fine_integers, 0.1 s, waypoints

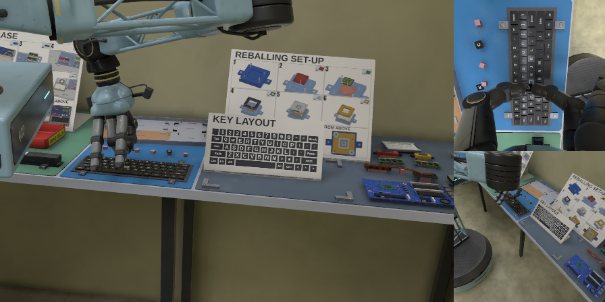R 304 462 45, 24 -6 -97, -30 -95 -2, 9, tips 0 -19 158, 30 126 156, 0 13 160, -30 126 155. Camera 330 -728 501, 18 92 -35, 98 -17 6
30361,46206,4509,30614,-4817,3808,862,0,-1871,15758,3034,12617,15564,0,1321,16031,-3034,12643,15535

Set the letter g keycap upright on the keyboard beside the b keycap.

29856,45689,3709,30210,-4106,3742,0,0,-1691,15673,3034,12621,15578,0,1018,15892,-3034,12653,15555
